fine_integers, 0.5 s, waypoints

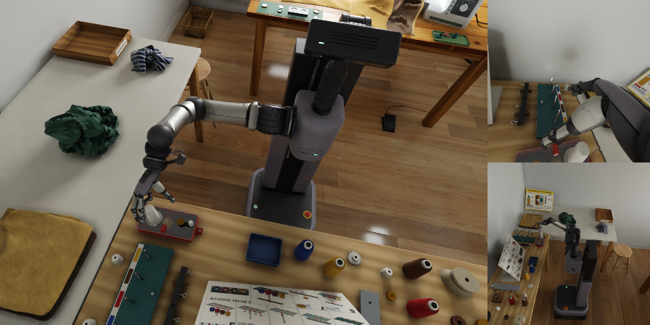R 467 -445 984, 44 38 -81, 77 -63 12, 81, tips 13 -11 103, 20 89 104, 5 90 105, -9 34 55. Base. Camera 761 -202 1728, -55 -3 -83, -14 99 6
46686,-44459,98350,-25534,-12701,-8823,8060,1262,-1060,10321,1987,8890,10431,525,8960,10529,-850,3376,5545,0,0,0

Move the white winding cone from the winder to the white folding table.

43209,-49836,94748,-27817,-9484,-6209,8060,1251,-1033,10330,1992,8894,10430,479,8961,10529,-852,3376,5535,-11,-16,0
